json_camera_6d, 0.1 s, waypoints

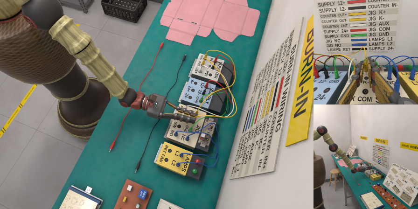R 141 51 830, 95 29 -12, -32 88 -36, 10. Base. Camera 895, -5 -39 -92
{"arm": {"position": [0.141, 0.051, 0.830], "rotation": [-0.002, -0.381, -0.924, -0.317, 0.877, -0.361], "gripper": 0.010}, "base": [0.000, 0.000, 0.000]}

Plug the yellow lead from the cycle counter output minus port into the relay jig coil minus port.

{"arm": {"position": [0.141, 0.055, 0.837], "rotation": [-0.002, -0.381, -0.924, -0.316, 0.877, -0.361], "gripper": 0.000}, "base": [0.000, 0.000, 0.000]}
